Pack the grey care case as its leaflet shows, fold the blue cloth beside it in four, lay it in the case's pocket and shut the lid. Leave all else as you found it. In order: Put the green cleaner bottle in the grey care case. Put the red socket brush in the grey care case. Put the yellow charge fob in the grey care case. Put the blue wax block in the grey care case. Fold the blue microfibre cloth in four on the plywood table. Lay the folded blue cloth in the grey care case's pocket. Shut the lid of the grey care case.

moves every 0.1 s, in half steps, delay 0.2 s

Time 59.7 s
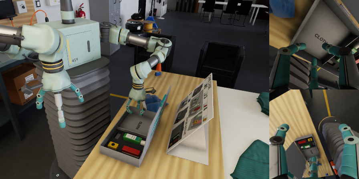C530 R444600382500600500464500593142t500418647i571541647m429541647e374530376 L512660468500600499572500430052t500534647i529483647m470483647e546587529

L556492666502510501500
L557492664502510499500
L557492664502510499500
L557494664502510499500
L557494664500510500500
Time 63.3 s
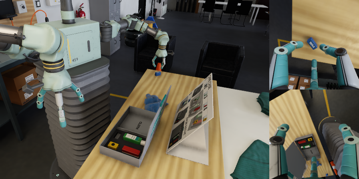C530 R444599383500600500464500593142t500418647i571541647m429541647e374530376 L559659622500600501544501410059t500526648i538479647m463479647e494573624

Lt500495499
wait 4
L496498499
L495496496
hold
hold
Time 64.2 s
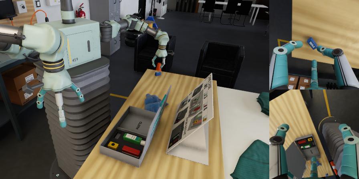C530 R444599383500600500464500593142t500418647i571541647m429541647e374530376 L559659622500600501544501410055t500518647i539478647m461478647e494573624

hold
hold
L496512501498496499500
L496530501498494499500
L493550502498490499500
L493564502500490500500
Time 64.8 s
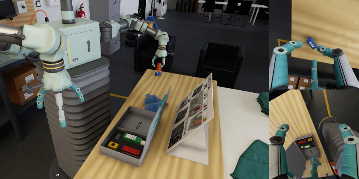C530 R444599383500600500464500593142t500418647i571541647m429541647e374530376 L559659622500600501544500410055t500518647i539478647m461478647e494573624

L494564500500492500500
L496558501500494500500e521520487
L496544501
L498532499
L496518501
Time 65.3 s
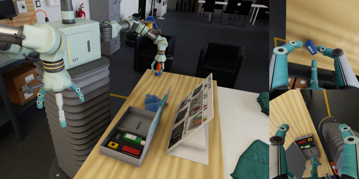C530 R444599383500600500464500593142t500418647i571541647m429541647e374530376 L558671622500600500549500413055t500518647i539478647m461478647e497576623

hold
hold
L498498499
hold
hold
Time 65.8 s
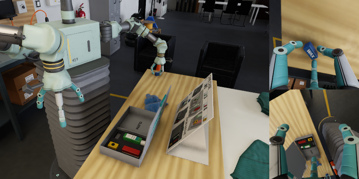C530 R444599383500600500464500593142t500418647i571541647m429541647e374530376 L558675622500600500550500413055t500518647i539478647m461478647e499578622

Lt500496500i496502500m504502500
Lt500495500m505502500
Lt500495500i496502500m505502500
Lt500495500i496503500m505503500
Lt500495500i496503500m505503500
Lt500495500i496503500m505503500
Lt500495500i495502500m505503500
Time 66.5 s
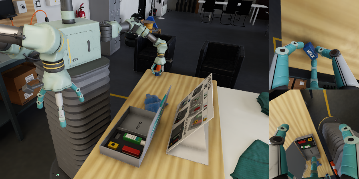C530 R444599383500600500464500593142t500418647i571541647m429541647e374530376 L558675622500600500550500413044t500512647i534480647m466480647e499578622

Lt500498499i497501499m503502499
Lt500496497i493504498m507504498
Lt500493495i489507496m512507496
Lt500492495i488507496
Lt500493496m512506496
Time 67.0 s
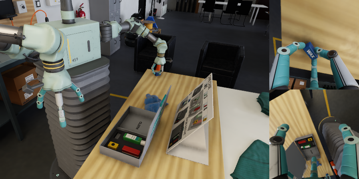C530 R444599383500600500464500593142t500418647i571541647m429541647e374530376 L558675622500600500550500413037t500508647i532482647m469483647e499578622

Li489506497
hold
hold
L498486499
L497474497
L491458481
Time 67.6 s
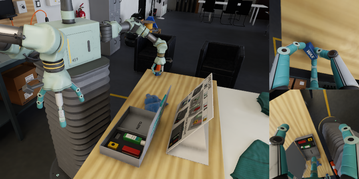C530 R444599383500600500464500593142t500418647i571541647m429541647e374530376 L558675622500600500550500413035t500506645i531483646m470483647e499578622

L483446459500498500500
L471446422502494501500
L461452390504490501500e476486511
L450462361503488503500e488488507
L446466348503486503500e502496499
